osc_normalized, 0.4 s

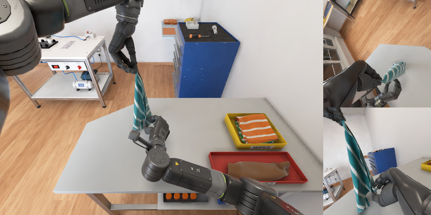R 503 55 112, 69 49 -53, 70 -65 31, 18, tips 15 30 124, 21 62 126, 4 63 126, -13 63 122, -27 66 109. L 549 92 341, -21 -41 -89, -2 -90 42, 0, tips 15 -46 125, 21 -54 127, 4 -48 126, -12 -47 121, -28 -49 110. Base. Head 0 40. Camera 104 0 574, 73 0 -68, 0 -100 0

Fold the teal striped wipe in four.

[0.009, 0.001, -0.008, 0.000, 0.000, 0.000, 0.91, 0.001, 0.022, 0.000, 0.000, -0.042, -0.004, 0.000, -0.034, -0.004, 0.000, -0.046, 0.001, -0.001, -0.039, 0.000, 0.000, 0.000, 0.000, 0.000, 0.000, 0.000, 0.99, 0.000, 0.000, 0.000, 0.000, 0.000, 0.000, 0.000, 0.000, 0.000, 0.000, 0.000, 0.000, 0.000, 0.000, 0.000, 0.000, 0.000, 0.000, 0.000, 0.000]
